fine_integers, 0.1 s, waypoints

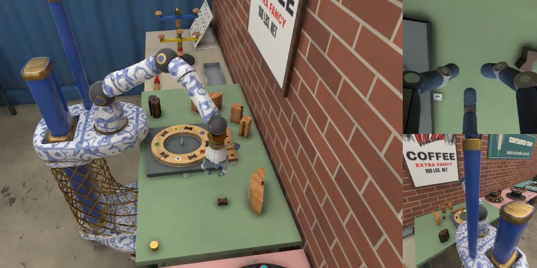R 509 -296 87, -1 0 -100, -36 -93 0, 33, tips 0 -24 147, 21 12 147, -21 13 147. Base. Camera 355 -1145 1068, 8 74 -67, 99 -13 -2
50851,-29642,8741,30875,-5800,-169,3309,0,-2438,14673,2126,1220,14669,-2134,1253,14678,0,0,0

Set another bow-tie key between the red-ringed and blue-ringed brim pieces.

51031,-37319,8260,30537,-7352,-71,3294,0,-2468,14684,2114,1216,14676,-2121,1259,14685,-58,5,-1
